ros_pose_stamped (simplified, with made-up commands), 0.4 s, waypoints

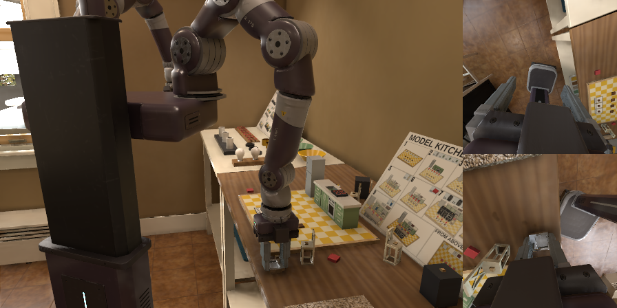R -5 -398 21, 0 0 -100, -52 86 0, 35. L 451 98 256, 0 0 -100, 0 -100 0, 94. Base. Camera -684 -540 493, 90 33 -28, 34 -94 -2
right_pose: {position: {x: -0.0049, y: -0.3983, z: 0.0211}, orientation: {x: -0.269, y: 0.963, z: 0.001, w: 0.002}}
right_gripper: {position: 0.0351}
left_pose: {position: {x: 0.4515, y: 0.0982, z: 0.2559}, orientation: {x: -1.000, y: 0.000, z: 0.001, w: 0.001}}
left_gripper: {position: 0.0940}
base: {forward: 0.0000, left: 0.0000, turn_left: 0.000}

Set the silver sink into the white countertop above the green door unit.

right_pose: {position: {x: 0.0991, y: -0.4291, z: 0.1282}, orientation: {x: -0.264, y: 0.964, z: -0.001, w: 0.000}}
right_gripper: {position: 0.0238}
left_pose: {position: {x: 0.4518, y: 0.0982, z: 0.2557}, orientation: {x: -1.000, y: 0.000, z: 0.000, w: 0.001}}
